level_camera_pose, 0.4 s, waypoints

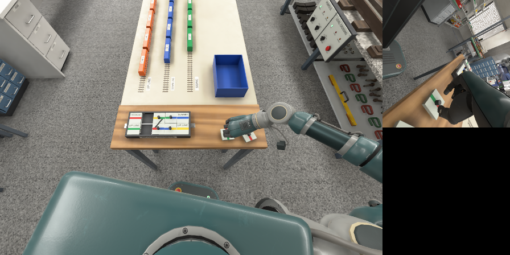R 167 622 251, -16 95 28, -95 -6 -32, 15, tips 15 25 124, 15 68 125, 6 43 74, -10 40 66, -22 39 59. Base. Head 11 66. Camera 676, 0 91 41, 100 0 0
R542655313484595528405494468015t500500500i500500500m500500500r500500500l500500500 B500500500 E500500

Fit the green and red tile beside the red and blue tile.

R541661315484595528405494468015r500500499
